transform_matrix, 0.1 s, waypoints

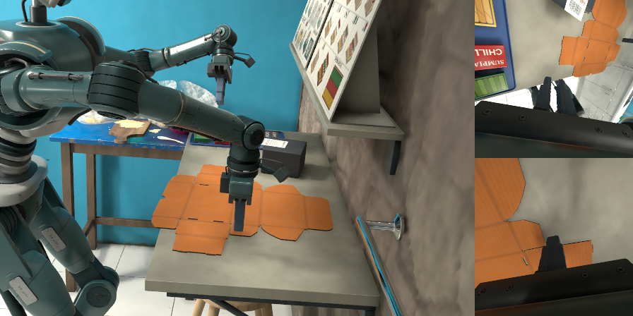R 516 -274 39, 0 -1 -100, -9 -100 1, 0. L 467 303 162, -3 -58 -82, -18 -80 57, 11. Base. Camera 443 -1379 603, 5 94 -35, 100 -3 7
right matrix: 0.996 -0.093 0.000 0.516 -0.093 -0.996 -0.010 -0.274 0.001 0.010 -1.000 0.039; gripper: 0.000
left matrix: 0.983 -0.182 -0.030 0.467 -0.165 -0.800 -0.576 0.303 0.081 0.572 -0.817 0.162; gripper: 0.011
base: 0.000 0.000 0.000

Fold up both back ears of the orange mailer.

right matrix: 0.996 -0.093 0.001 0.517 -0.093 -0.996 -0.013 -0.273 0.002 0.013 -1.000 0.028
left matrix: 0.991 -0.128 -0.049 0.494 -0.135 -0.850 -0.509 0.221 0.023 0.511 -0.859 0.188; gripper: 0.008
